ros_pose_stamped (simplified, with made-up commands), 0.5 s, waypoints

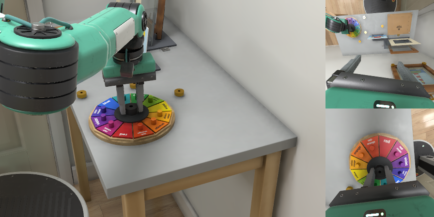R 450 -224 835, 0 0 -100, -99 -12 0, 29. L 516 86 1308, 0 0 -100, 0 100 0, 110. Camera 425 -1093 1383, 9 84 -54, 99 -13 -2
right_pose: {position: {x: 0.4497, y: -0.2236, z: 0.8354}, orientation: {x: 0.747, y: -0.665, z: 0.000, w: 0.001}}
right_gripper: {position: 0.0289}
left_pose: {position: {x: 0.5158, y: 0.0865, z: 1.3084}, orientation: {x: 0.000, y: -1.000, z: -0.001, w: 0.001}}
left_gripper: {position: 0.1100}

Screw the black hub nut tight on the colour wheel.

right_pose: {position: {x: 0.4496, y: -0.2233, z: 0.8354}, orientation: {x: 0.970, y: -0.245, z: -0.003, w: 0.002}}
right_gripper: {position: 0.0409}
left_pose: {position: {x: 0.5159, y: 0.0863, z: 1.3083}, orientation: {x: 0.000, y: -1.000, z: 0.000, w: 0.000}}
